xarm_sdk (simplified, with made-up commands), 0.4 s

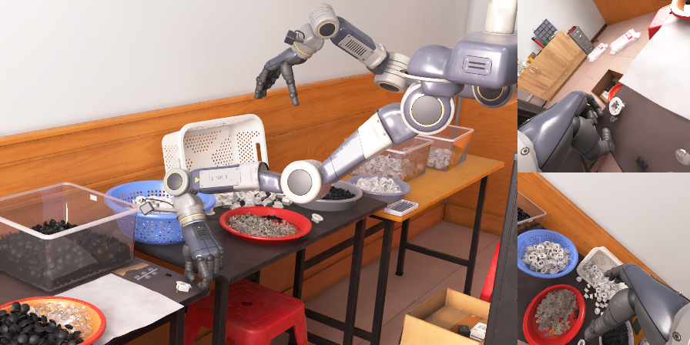R 577 25 364, 0 0 -100, 100 0 0, 96, tips 15 -12 123, 21 106 124, 4 106 125, -13 107 122, -28 104 102. L 478 429 -1, -3 1 -100, 93 -36 -3, 12, tips 18 -28 106, 18 -66 108, 6 -44 74, -10 -41 65, -22 -39 59. Camera -501 1616 717, 55 -79 -28, -81 -59 7
right.set_servo_cartesian([577.5, 24.8, 364.2, -179.9, 0.1, 90.0])
right.set_gripper_position(850)
right.move_thumb(14.9, -12.0, 123.1)
right.move_index(21.1, 105.6, 124.2)
right.move_middle(3.9, 106.3, 125.3)
right.move_ring(-12.6, 106.7, 121.6)
right.move_little(-28.2, 104.4, 102.2)
left.set_servo_cartesian([478.2, 429.2, -0.9, -178.3, 0.3, 69.0])
left.set_gripper_position(109)
left.move_thumb(17.6, -27.7, 106.1)
left.move_index(17.5, -66.3, 108.0)
left.move_middle(6.5, -43.8, 73.9)
left.move_ring(-10.0, -40.7, 64.8)
left.move_little(-21.6, -39.2, 59.2)

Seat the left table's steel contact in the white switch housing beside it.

left.set_servo_cartesian([478.2, 430.1, 7.9, -178.4, 0.1, 69.1])
left.set_gripper_position(166)
left.move_thumb(16.6, -21.2, 107.1)
left.move_index(16.5, -72.3, 107.5)
left.move_middle(6.5, -44.0, 73.3)
left.move_ring(-9.9, -40.3, 66.3)
left.move_little(-21.5, -39.2, 59.9)
